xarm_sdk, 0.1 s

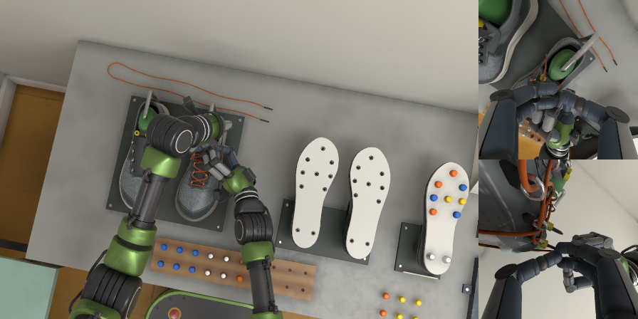R 682 62 147, 66 73 17, -53 30 79, 0, tips 0 -3 129, 12 5 132, -12 4 130. L 692 67 166, 0 0 -100, 61 -79 0, 3, tips 0 11 129, 12 -9 130, -12 -9 131. Base. Camera 489 -66 1452, 13 4 -99, 19 -98 -1
right.set_servo_cartesian([681.9, 62.5, 147.4, 78.1, 35.9, 131.0])
right.set_gripper_position(0)
right.move_thumb(0.0, -3.5, 128.8)
right.move_index(11.5, 5.4, 131.6)
right.move_middle(-11.5, 3.7, 130.5)
left.set_servo_cartesian([692.1, 66.6, 165.7, -179.8, -0.2, 37.8])
left.set_gripper_position(21)
left.move_thumb(0.0, 10.9, 129.4)
left.move_index(11.5, -9.3, 130.5)
left.move_middle(-11.5, -9.4, 130.5)
base.move(0.0, 0.0, 0.0)

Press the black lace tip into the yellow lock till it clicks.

right.set_servo_cartesian([681.1, 62.0, 144.7, 77.0, 32.9, 130.7])
right.move_thumb(0.0, -0.9, 127.3)
right.move_index(11.5, 1.1, 129.6)
right.move_middle(-11.5, 1.5, 129.6)
left.set_servo_cartesian([692.6, 64.4, 152.8, -179.8, -0.3, 37.8])
left.move_thumb(0.0, 11.3, 129.8)
left.move_index(11.5, -9.6, 130.1)
left.move_middle(-11.5, -9.2, 130.5)
base.move(-0.1, 0.0, 0.0)
